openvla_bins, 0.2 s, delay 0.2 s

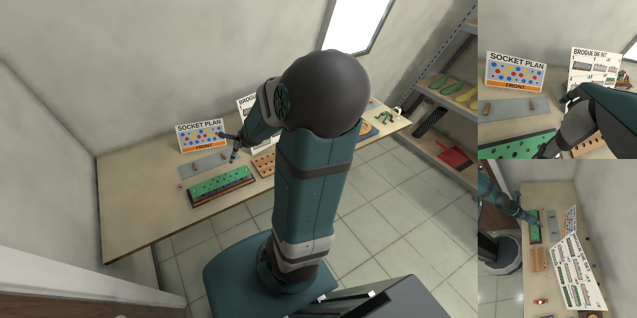R -15 -36 806, -33 60 73, 23 -70 68, 72, tips 15 -12 123, 15 106 124, 6 44 75. Base. Head -23 52. Camera 1621, 0 -62 -79

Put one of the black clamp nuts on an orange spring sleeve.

128 128 128 128 128 128 191 128 128 128 128 128 128 128 128 128 168 128 131 128 128
